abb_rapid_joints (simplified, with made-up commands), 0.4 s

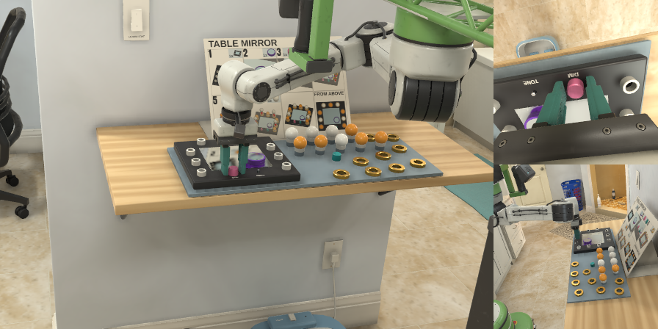R joints 20 90 -105 124 81 -78 106, 703 246 49, 0 0 -100, 0 100 0, 32. Torso joints 419. Base. Camera -710 668 730, 87 -28 -41, -28 -96 5
MoveAbsJ [19.6,89.6,-105.0,124.4,80.8,-77.9,105.8], v10, fine, tool0;
g_MoveTo 32.2;
Set_torso [419.1];
Set_base [0.0,0.0,0.0];

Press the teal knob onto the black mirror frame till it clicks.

MoveAbsJ [20.0,90.9,-102.9,125.2,83.1,-79.0,105.6], v30, fine, tool0;
g_MoveTo 32.6;
